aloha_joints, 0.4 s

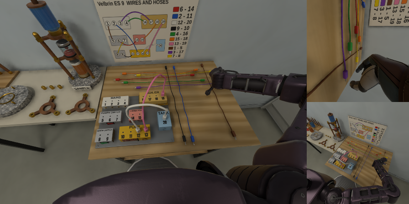R joints 93 63 -124 100 16 -60 48, 545 -417 40, 15 -74 -66, 98 20 0, 15, tips 12 20 104, 13 59 106, 5 36 62, -8 34 55, -18 33 50. Torso joints 584. Base. Head -5 57. Camera 121 -9 511, 54 -4 -84, -8 -100 0
[1.617, 1.100, -2.164, 1.744, 0.278, -1.041, 0.840, 0.19, 0.012, 0.020, 0.104, 0.013, 0.059, 0.106, 0.005, 0.036, 0.062, -0.008, 0.034, 0.055, -0.018, 0.033, 0.050, 0.584, 0.000, 0.000, 0.000, -0.084, 0.999]

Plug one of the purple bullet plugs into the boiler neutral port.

[1.554, 1.024, -2.152, 1.684, 0.295, -1.128, 0.924, 0.19, 0.012, 0.019, 0.104, 0.013, 0.058, 0.105, 0.005, 0.036, 0.062, -0.008, 0.034, 0.055, -0.018, 0.033, 0.049, 0.592, 0.000, 0.000, 0.000, -0.086, 0.999]
